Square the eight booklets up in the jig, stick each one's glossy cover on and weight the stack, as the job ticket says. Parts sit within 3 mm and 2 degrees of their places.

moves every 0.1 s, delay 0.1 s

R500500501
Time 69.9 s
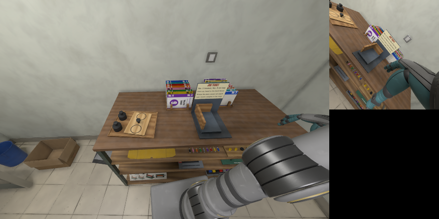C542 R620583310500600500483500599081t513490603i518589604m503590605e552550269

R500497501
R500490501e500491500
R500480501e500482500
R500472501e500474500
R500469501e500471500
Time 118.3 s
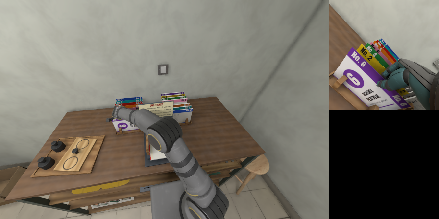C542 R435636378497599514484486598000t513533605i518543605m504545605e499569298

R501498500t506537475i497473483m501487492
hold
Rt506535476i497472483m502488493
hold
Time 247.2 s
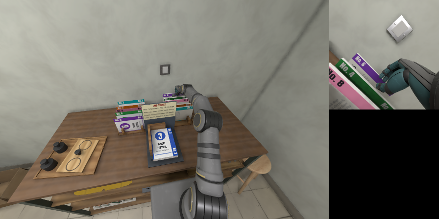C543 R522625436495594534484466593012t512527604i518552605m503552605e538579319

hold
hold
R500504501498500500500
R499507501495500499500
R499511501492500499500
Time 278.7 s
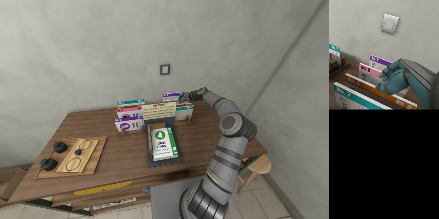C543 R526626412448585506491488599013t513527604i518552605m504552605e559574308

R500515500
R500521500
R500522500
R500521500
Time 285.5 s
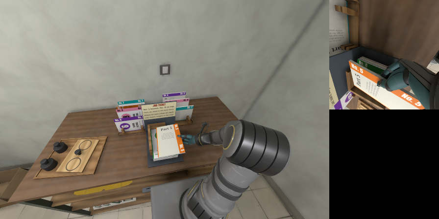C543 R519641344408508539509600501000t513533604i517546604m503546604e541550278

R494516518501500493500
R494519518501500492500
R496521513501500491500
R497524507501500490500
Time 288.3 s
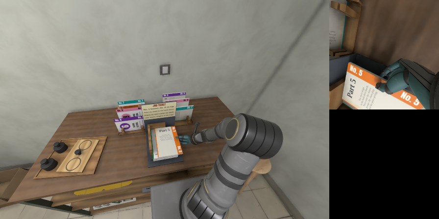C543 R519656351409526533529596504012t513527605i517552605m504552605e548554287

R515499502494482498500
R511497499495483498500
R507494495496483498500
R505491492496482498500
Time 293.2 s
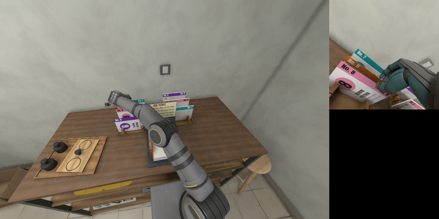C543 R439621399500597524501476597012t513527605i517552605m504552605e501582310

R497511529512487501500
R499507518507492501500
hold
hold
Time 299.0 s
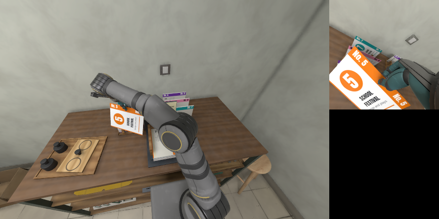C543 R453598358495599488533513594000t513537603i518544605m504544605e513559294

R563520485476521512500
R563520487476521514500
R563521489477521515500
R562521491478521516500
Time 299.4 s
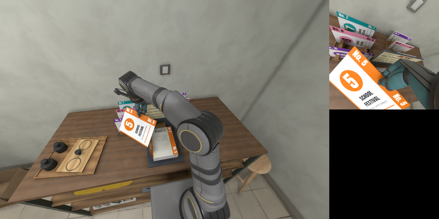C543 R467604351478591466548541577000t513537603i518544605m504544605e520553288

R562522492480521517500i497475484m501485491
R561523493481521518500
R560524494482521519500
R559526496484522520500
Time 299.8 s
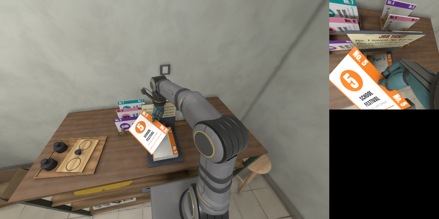C543 R485610348453576454554565553000t513537603i518544605m503544605e528550283

R557528497485522521500
R554532497486522521500
R551536496488521522500
R546541496489521523500e525507516
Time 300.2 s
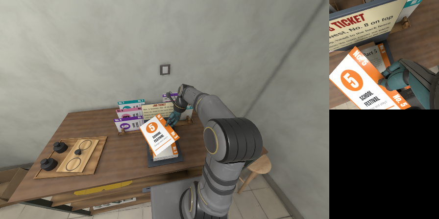C543 R502619347427554457546584528000t513537603i518544605m503544605e533550282

R541547495490522523500
R534551494492521522500
R526554493494520521500
R518550493496517517500
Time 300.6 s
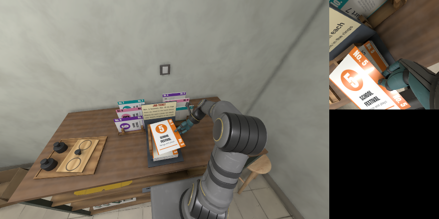C543 R515632346408529472527596509000t513537603i518544605m503544605e541553288

R511542494497513513500
R505529496498509508500
R502517498
R501507499500502502500
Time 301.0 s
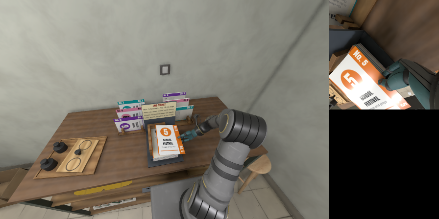C543 R520646344402512486512599501000t513537603i518544605m503544605e548558295

hold
Rt505532479i498474484
hold
hold
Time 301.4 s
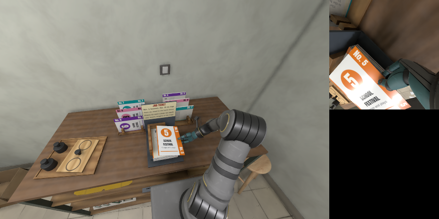C543 R520647344401510488510600501000t513537603i518544605m503544605e549559296

hold
hold
R499500501
hold
hold
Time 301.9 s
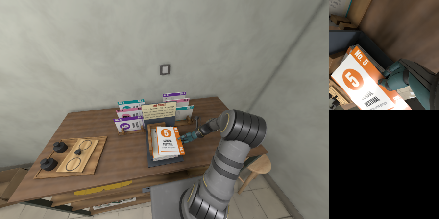C543 R520647344401510488510600501000t513537603i517544605m503543605e549559296

R497503504500500497500
R495506508501500494500
R493510513501499491500
R491512515501499490500
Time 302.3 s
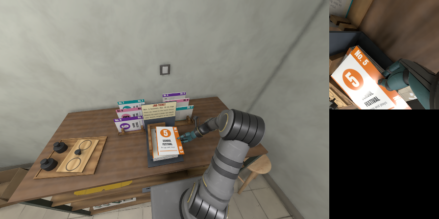C543 R519649346402514488513599502000t513537603i517544605m503543605e549559296

R492513514501500491500
R494513510501500493500
hold
R499505503t504532479i498474483m502486491
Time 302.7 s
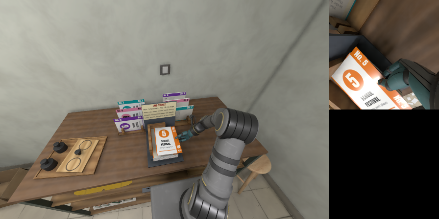C543 R517653349403523487523597503000t513537603i517544605m503543605e547560298

hold
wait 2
R500500500
Rt503526486i498480489m501489494
Rt501509496i499493497m501496498
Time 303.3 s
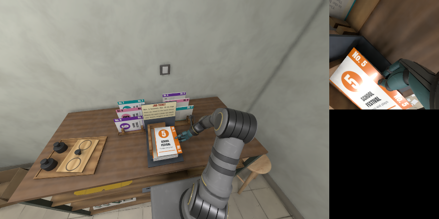C543 R516654350404524487524597503000t513536603i518543605m503543605e547560299

Rt500499500i500501500m499500500
Rm497501500
Rt500499500i500502500m498502500
Rt500499500i500502500m499502500
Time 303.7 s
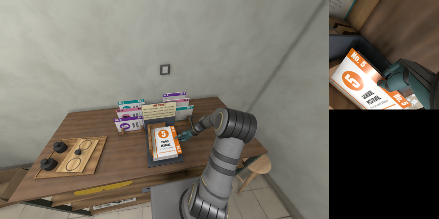C543 R516654350404524488524597503000t513534604i518545605m503545605e547560299

Rt500495500i500506500m500506500
Rt500494500i500506500m500506500
hold
Rm501502500
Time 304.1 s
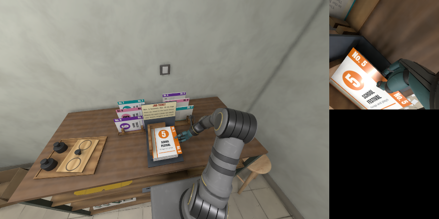C543 R516654350404524488524597503007t513530604i518550605m503550605e547560299

R501500501
R507501501
R513502502
R518502503500500499500
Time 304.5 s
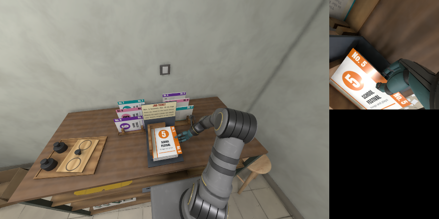C543 R517654350404524488524597503012t513527604i518552605m504552605e547560299

R520500502500499498500
R517497497501498497500
R511493493501497495500
R503492490501496495500
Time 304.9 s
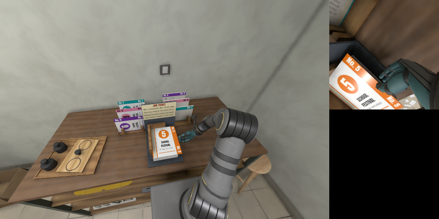C543 R523654350404526487526597504012t513527604i518552605m504552605e548561300

R496493491501497495500
R490496493500498497500
R485497496
R482499497
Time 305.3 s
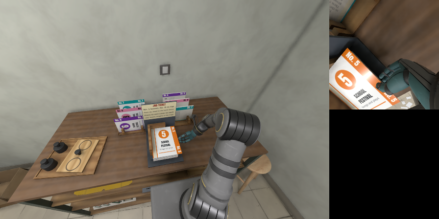C543 R522652347406531484530595505012t513527604i518552605m504552605e546558296

R481499499
R484500502
R487500504
R492500504
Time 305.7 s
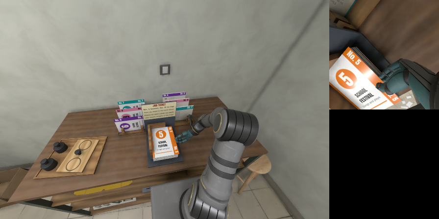C543 R516652347406531484530595505012t513527604i518552605m504552605e544557296

R496500503
hold
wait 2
R504498501
R509496502500500499500t500499501
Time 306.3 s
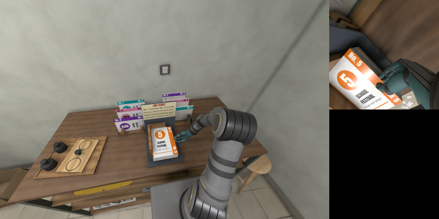C543 R515652348406531484530595505012t513527604i518552605m504552605e543558296

R509488502501500496500
R506479502502500492500
R498476500502500489500
R489478499502500487500
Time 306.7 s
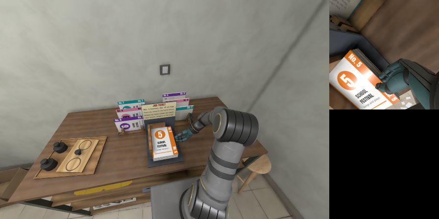C543 R517649348407534484534594506013t513526605i518552605m504552605e542556294

R478485498502500485500
R468492497503500482500
R459497496504500479500
R452500495504499477500
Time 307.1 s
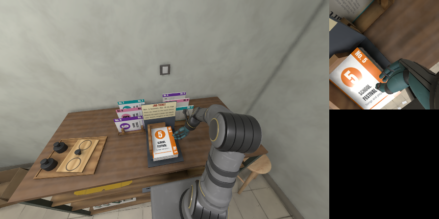C543 R512644348414549485548587508013t513526605i518552605m504552605e536552287

R448500495504499475500
R448501496505500475500
R454501497505500478500
R462502498505501483500
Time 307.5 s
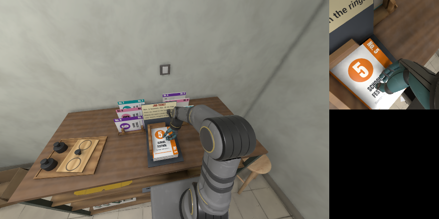C543 R497645346430570486569571512013t513526605i518552605m504552605e529551283

R474508498503501488500
R484514499
R492518499500500496500
R497518500
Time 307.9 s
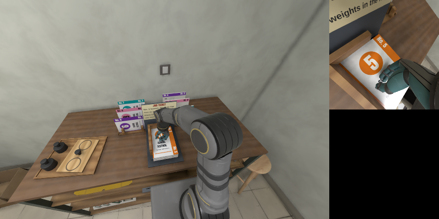C543 R487648346442581490580559514013t513526605i518552605m504552605e525552286

R500513500
hold
R499507500m500504502
Rm500506503
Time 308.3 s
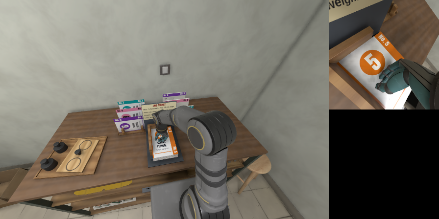C542 R487651346444582490581557514009t513526605i517549604m504547603e524553288

Ri501504502m499508504
Ri501505502m499509504
R498504500i501506502m499510504
R498498499m499511504
R498491499i500507502m499512504
R499484499i500507502
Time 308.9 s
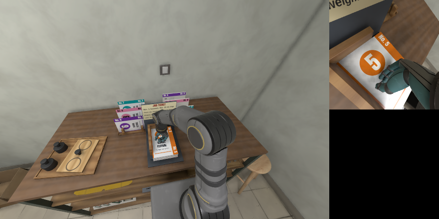C542 R487651346444582490581557514010t513526605i518550605m503548604e524553288

R501481500m500508502
R501484501i500499500m501500500
Ri500496499m501495499
Rm500494498
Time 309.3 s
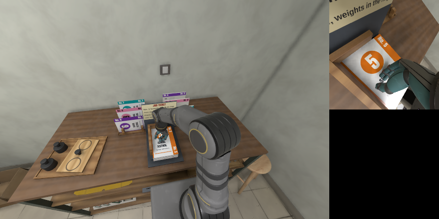C543 R491646346444582490581557514018t513526605i518556607m503559607e529551286

R501498500m500495498
hold
hold
hold
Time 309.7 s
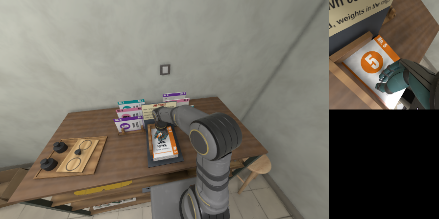C543 R491645346444582490581557514013t513526605i518552606m503552605e530551286

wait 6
R506496505501497498500t500497500i500503500m500503500
R512492510501494496500
R522485518502489493500m500503500
R531479525503485490500
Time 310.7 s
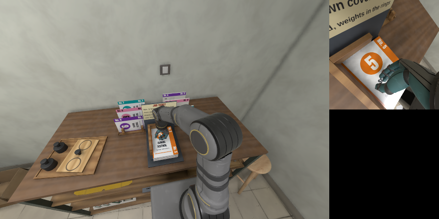C543 R493644347445583489581556516017t513524605i518554606m504554605e530551286

R540473532504480487500
R547468537506476485500
R551466540508474484500
R553465541509473484500
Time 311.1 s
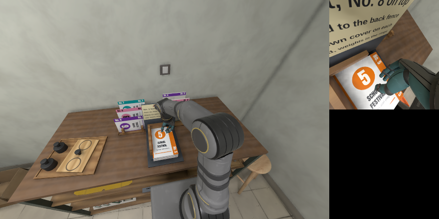C543 R499637355459589483583545535019t513523605i518555606m503555605e526551285

R552466542510473484500
R550467543512473484500
R547469545513473485500
R542472548515473486500
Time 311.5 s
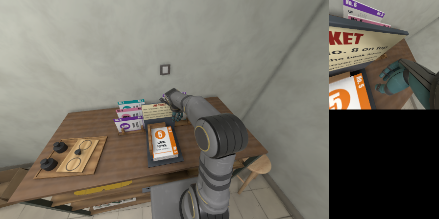C543 R516626368480597484574526562019t513523605i518555606m503555605e528551285

R536477553515473487500
R530482558517473488500
R523487565518473490500
R517492570519473491500e512514530
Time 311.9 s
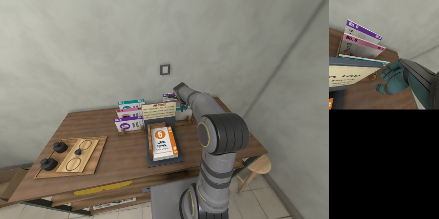C543 R529618385498600496554504584019t513523605i518555606m503555605e530552288

R512495574520474493500
R509499575521474494500
R506501575522474495500
R504504574523475497500
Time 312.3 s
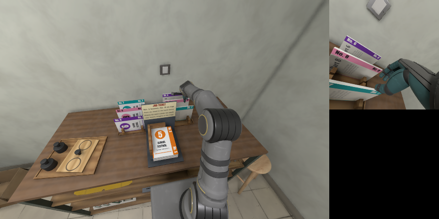C543 R534616408505598517528482594019t513523605i518555606m503555605e534557298

R503507571524476498500
R502510566525477500500
R501511558524480501500
R501511548522483502500
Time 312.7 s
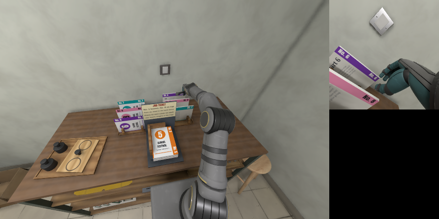C543 R535618431501591541500459591019t513523605i518555606m503555605e542570312

R501508536518488503500
R503506526514492503500
R504503515509496503500
hold
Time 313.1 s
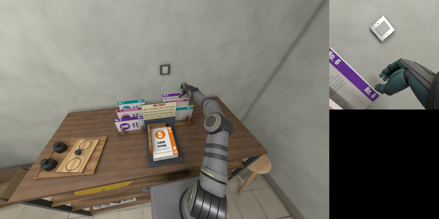C543 R534620445492581558487442580019t513523605i518555606m503555605e552587320

hold
hold
hold
hold
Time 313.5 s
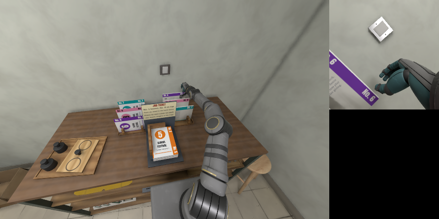C543 R535621447490578561487438577019t513523605i518555606m503555605e554591321

hold
B499500500
R500499500 B498500500
R500499500
hold
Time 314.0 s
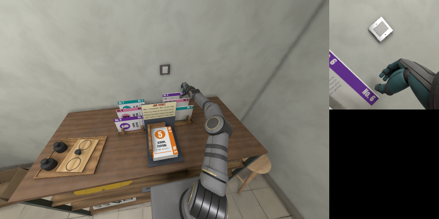C543 R535621447490578561487438577019t513523605i518555606m503555605e554591321

hold
hold
hold
R494498503499497500500
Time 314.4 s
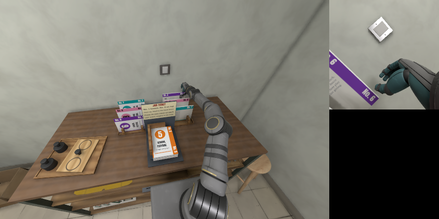C543 R535621447490578561487438577019t513523605i518555606m503555605e554591321

R494496505498495499500
R492497506496494499500
R488499505496494499500
R477504505497497500500
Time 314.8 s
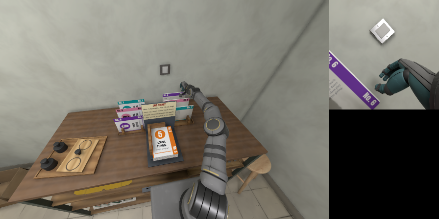C543 R533620448487580558483440578019t513523605i518555606m503555605e554596323

R467510506499501500500
R465515508501504500500
R468518509502506500500
R479520507
